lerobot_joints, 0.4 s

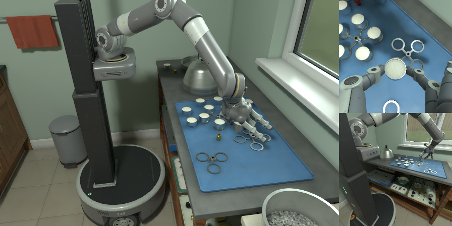R joints 40 58 -17 73 30 75 -54, 586 -424 881, 36 34 -87, 70 -72 0, 46, tips 0 -36 175, 30 122 160, 0 33 177, -30 123 158. Torso joints 782. Base. Camera 178 -1257 1508, 11 84 -54, 99 -14 -2
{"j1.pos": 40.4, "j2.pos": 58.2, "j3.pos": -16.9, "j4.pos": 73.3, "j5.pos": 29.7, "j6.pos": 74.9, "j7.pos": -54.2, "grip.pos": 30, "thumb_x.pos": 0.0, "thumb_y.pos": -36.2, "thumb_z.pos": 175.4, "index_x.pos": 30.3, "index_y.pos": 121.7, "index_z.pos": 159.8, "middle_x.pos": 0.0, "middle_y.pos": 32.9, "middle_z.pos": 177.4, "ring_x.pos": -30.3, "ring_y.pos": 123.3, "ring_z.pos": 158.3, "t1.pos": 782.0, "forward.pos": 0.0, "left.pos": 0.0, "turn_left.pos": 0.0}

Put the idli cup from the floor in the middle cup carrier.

{"j1.pos": 48.6, "j2.pos": 65.2, "j3.pos": -9.6, "j4.pos": 67.4, "j5.pos": 34.1, "j6.pos": 81.6, "j7.pos": -62.7, "grip.pos": 20, "thumb_x.pos": 0.0, "thumb_y.pos": -25.4, "thumb_z.pos": 172.7, "index_x.pos": 30.3, "index_y.pos": 122.0, "index_z.pos": 159.7, "middle_x.pos": 0.0, "middle_y.pos": 15.2, "middle_z.pos": 172.5, "ring_x.pos": -30.3, "ring_y.pos": 122.4, "ring_z.pos": 159.2, "t1.pos": 782.1, "forward.pos": -0.1, "left.pos": 0.0, "turn_left.pos": 0.0}
